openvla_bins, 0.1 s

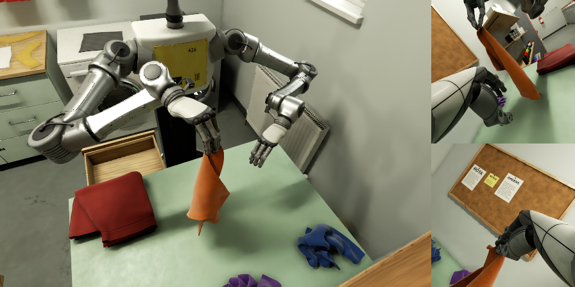R -3 7 600, 38 87 31, 57 4 -82, 0, tips 16 38 135, 25 51 135, 8 53 136, -11 52 132. L 160 57 898, -30 84 45, 52 -25 82, 50, tips 13 -18 134, 24 -84 135, 7 -83 136, -11 -84 131. Base. Camera 1748, 5 -66 -75

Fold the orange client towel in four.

128 128 128 128 128 128 0 128 128 128 128 128 128 128 128 128 128 128 128 128 128 128 128 128 128 123 128 128 128 128 128 128 128 128 128 128 128 128 128 128 128
